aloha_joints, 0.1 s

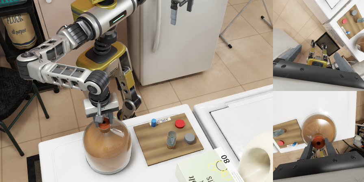R joints 137 68 -126 87 -74 100 -130, 421 -438 230, 0 0 -100, -57 -82 0, 40. L joints 150 17 -119 79 -35 98 -130, 395 83 393, 0 0 -100, 0 -100 0, 110. Torso joints 463. Camera 903 -835 1085, -42 51 -75, 78 63 -1
[2.613, 0.299, -2.084, 1.377, -0.606, 1.704, -2.267, 1.00, 2.400, 1.193, -2.203, 1.524, -1.297, 1.739, -2.274, 0.37, 0.463]

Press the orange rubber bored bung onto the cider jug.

[2.613, 0.300, -2.084, 1.380, -0.606, 1.703, -2.267, 1.00, 2.401, 1.190, -2.201, 1.524, -1.297, 1.741, -2.271, 0.25, 0.464]
